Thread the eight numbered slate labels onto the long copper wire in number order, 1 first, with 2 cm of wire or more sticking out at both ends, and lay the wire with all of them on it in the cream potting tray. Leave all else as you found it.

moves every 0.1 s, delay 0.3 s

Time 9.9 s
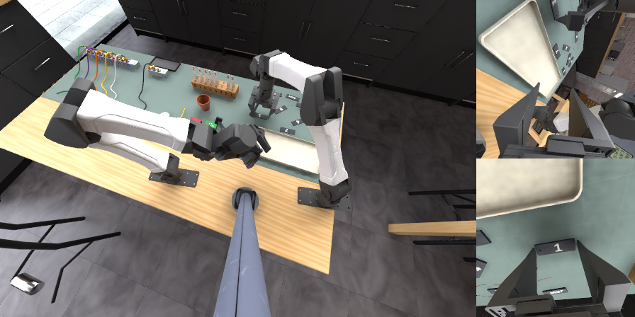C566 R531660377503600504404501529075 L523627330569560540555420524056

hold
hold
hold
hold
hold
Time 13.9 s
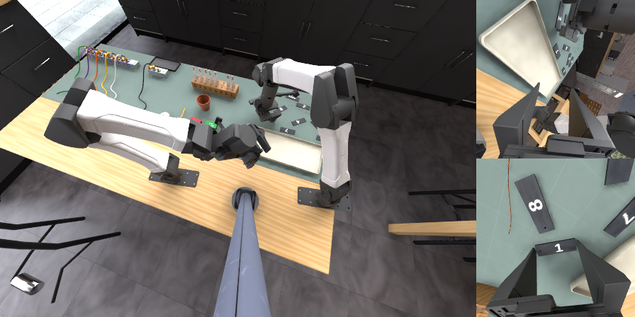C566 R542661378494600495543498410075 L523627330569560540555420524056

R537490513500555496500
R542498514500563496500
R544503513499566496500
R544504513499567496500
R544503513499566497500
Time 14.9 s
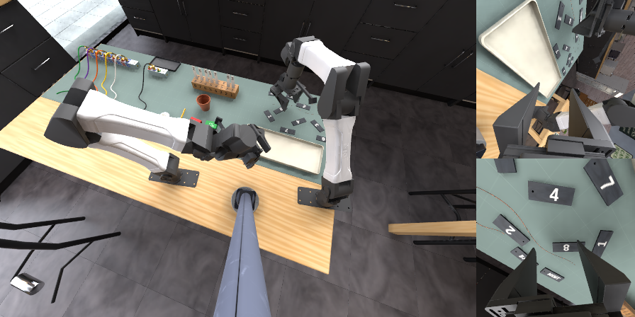C566 R569653387498600501414499449075 L523627330569560540555420524056

R531506512502545499500
R521508508501530499500
R512512502499516499500
R506513499498507499500
hold
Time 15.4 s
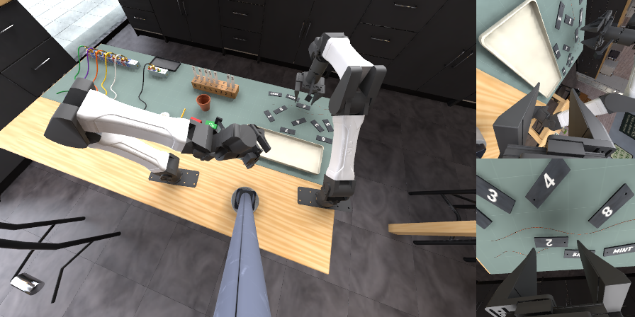C566 R584654393502600504404500528075 L523627330569560540555420524056

hold
hold
R501509498
R498512499499500500500
R496516500500499500500
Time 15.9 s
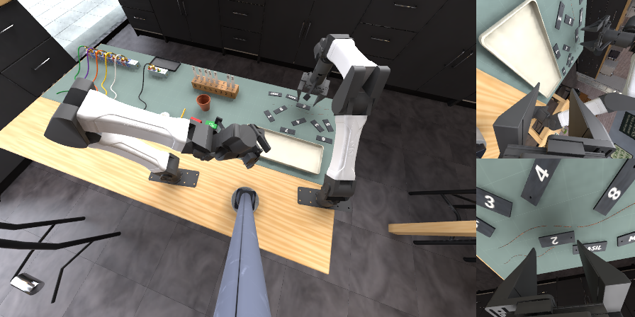C566 R586655393502600504407501537075 L523627330569560540555420524056

R496517501
R496515501
R497511502
R497509501
R497507500500499500500
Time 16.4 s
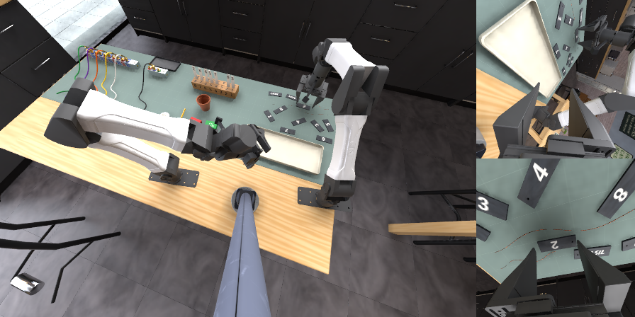C566 R585659393502600504407501536075 L523627330569560540555420524056

hold
hold
R498505499499499500487
hold
hold
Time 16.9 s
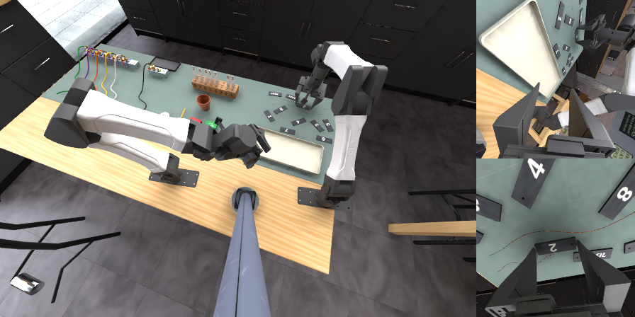C566 R585661394502600505407500536075 L523627330569560540555420524056

R498505499
hold
R498505499499499500490
R497501498499500500500
R491482498501504500500
R481465495502509500500
R459464488502520500500
R439473482502530499500
R426484476501537499500
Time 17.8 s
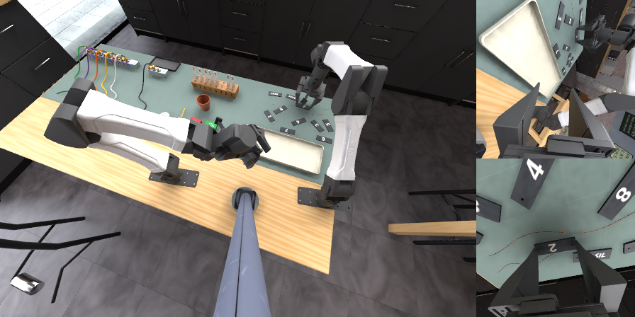C566 R584661393502600504407500537069 L523627330569560540555420524056

R424493473500538499500
R433496476500535499500
R445498479500529498500
R459498484501522498500
R470499489501516499500
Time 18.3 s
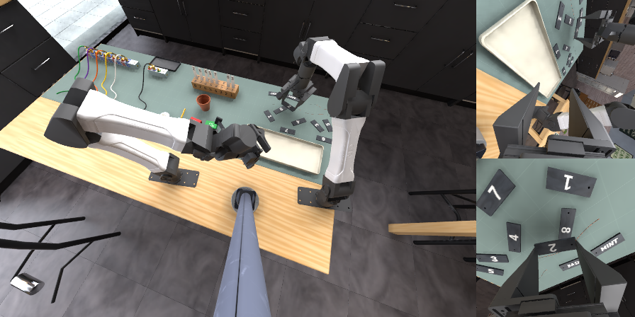C566 R560653385503600503430500571069 L523627330569560540555420524056

R482499494502509499500
R491498498
hold
hold
R499495501
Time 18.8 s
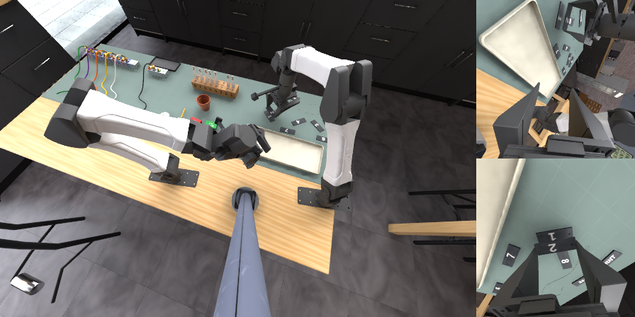C566 R543655378506600500456503590069 L523627330569560540555420524056

hold
R499497501
R497506499501500500500
R496514497
R496515497
R497511499
R498505500
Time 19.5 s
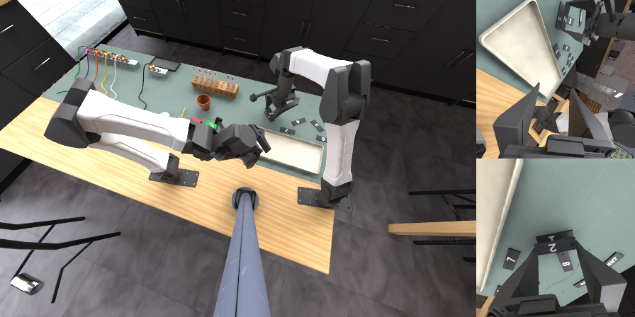C566 R542657378506600500456503590069 L523627330569560540555420524056

hold
hold
R500500500500500500500
hold
hold
hold
R500500500
hold
hold
hold
R500500500500500500510
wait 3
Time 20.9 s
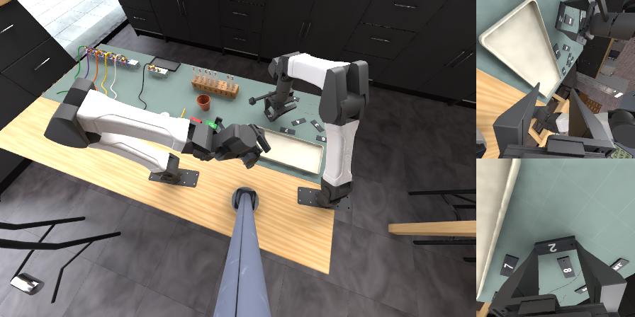C566 R542660377506600500457502590069 L523627330569560540555420524056

R500501500
R500505500
R499508499501500500500
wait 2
R500505498500500500487
hold
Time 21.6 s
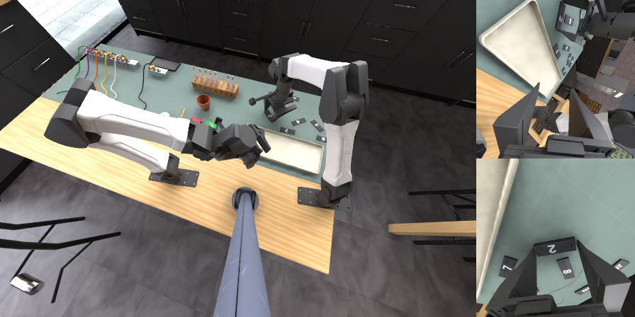C566 R542661378506600501456501590075 L523627330569560540555420524056

hold
hold
R500505499
hold
R500505499499500500490
hold
R499505499
R500500500500500500500
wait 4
R500500500500500500510
hold
hold
hold
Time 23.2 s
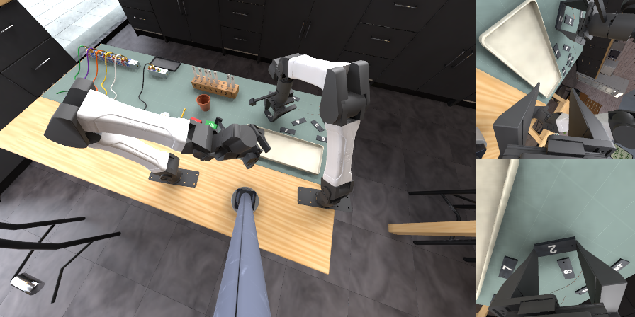C566 R542661378506600502457501590069 L523627330569560540555420524056

R500494500
R500481502501500500500
R502467501502498501500
R505456498502493502500
R513458487501481503500
R527473473499466504500
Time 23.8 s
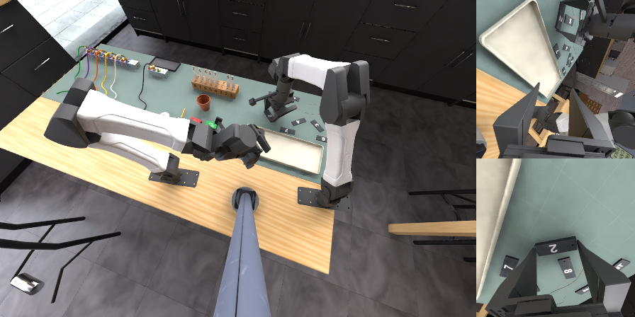C566 R542659377506600501457502590075 L523627330569560540555420524056

R539487462498453504500
R546496452497447504500
R541501455497450504500
R530507466497462504500
R518512480498477503500
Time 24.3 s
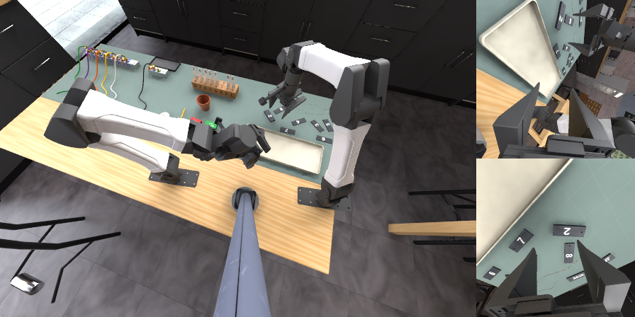C566 R550648370502600501429501570075 L523627330569560540555420524056

R509513490500489502500
R504510496
R502505500502499501500
R501501501
hold
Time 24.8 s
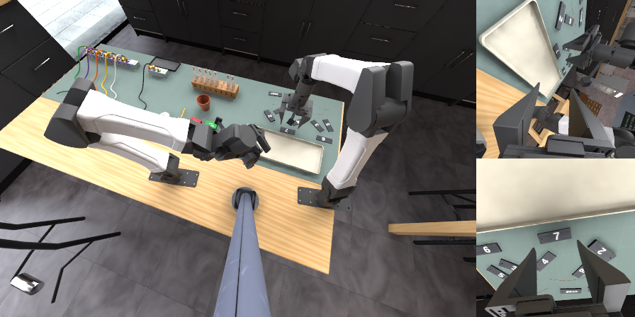C566 R562653357500600496403500525075 L523627330569560540555420524056

hold
hold
R500508500500501500500
R500517499499502500500
R500522498
R500523498498502500500
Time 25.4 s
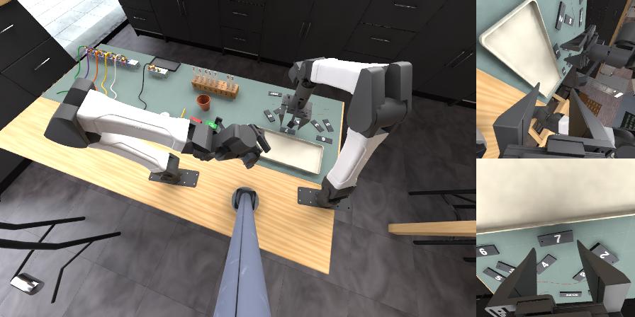C566 R562654357499600497403500525075 L523627330569560540555420524056

R501520498
R501515498
hold
R500508498
hold
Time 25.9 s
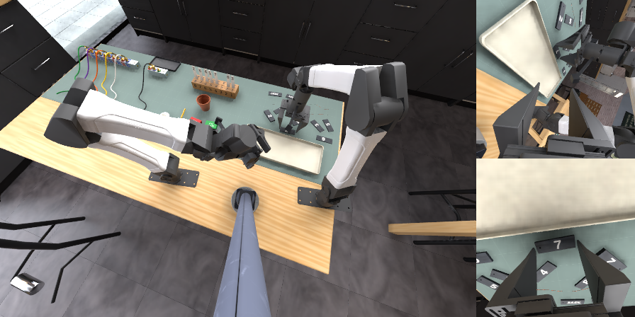C566 R562660357499600497404500526075 L523627330569560540555420524056

R501508498
R501508498499501500487
hold
hold
hold
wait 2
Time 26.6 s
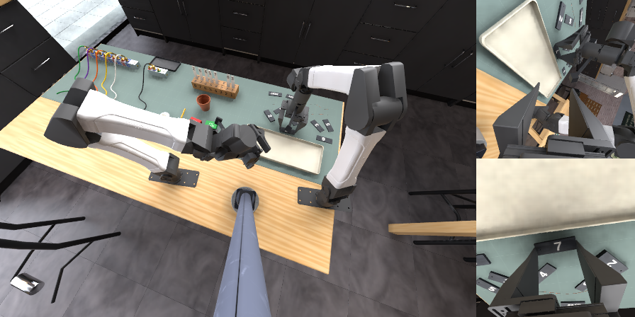C566 R562661357499600497404500526069 L523627330569560540555420524056

R501503498499501499490
R501481500500500500500
R504458500501500500500
R519453495502499500500
R539463490503499500500
R559480487
R569493485503499500500
R572499481
R568501480
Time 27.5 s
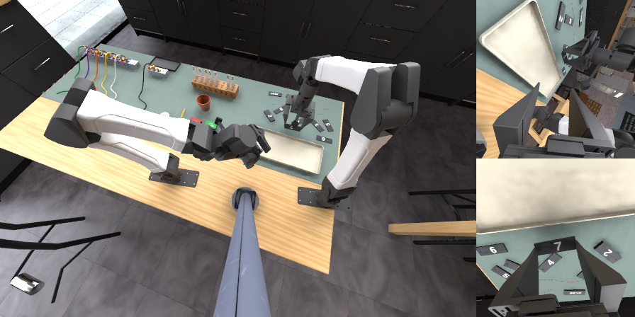C566 R567650355499600496403501526069 L523627330569560540555420524056

R557504482
R544508486
R528515490499499500500
R514518493
R506516496499500500500
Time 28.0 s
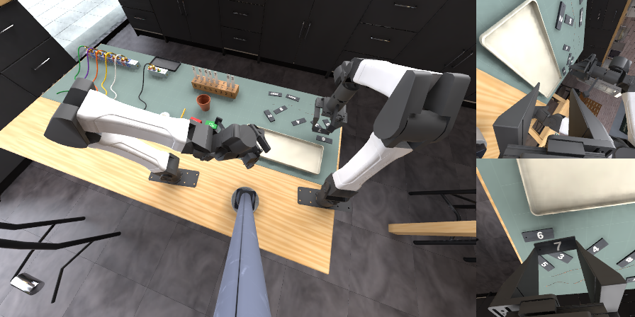C566 R597650348499600498403500525069 L523627330569560540555420524056

R502513497
R501509498
hold
hold
hold
